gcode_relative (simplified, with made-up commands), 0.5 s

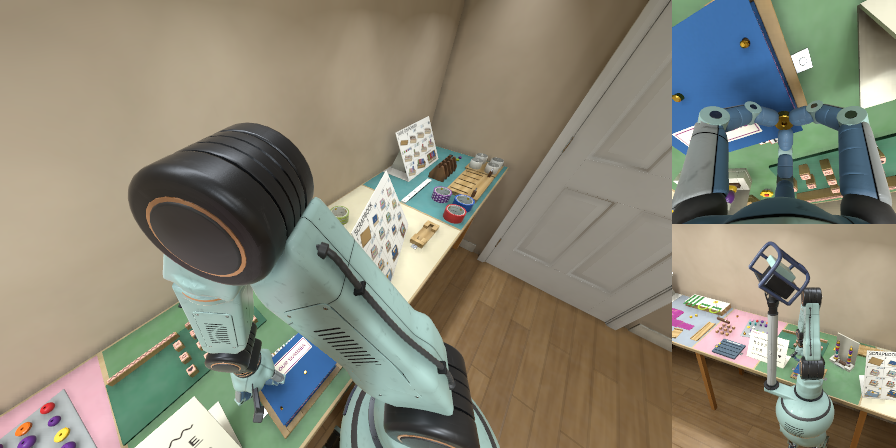R 273 166 51, 1 0 -100, 79 61 0, 15, tips 0 -15 132, 14 7 132, -13 10 132. Base. Camera 27 150 741, 51 -54 -67, -73 -69 0

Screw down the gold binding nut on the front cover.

G91 G1 X0.0 Y0.0 Z0.0 A0.4 B0.2 C-43.2 S0.8
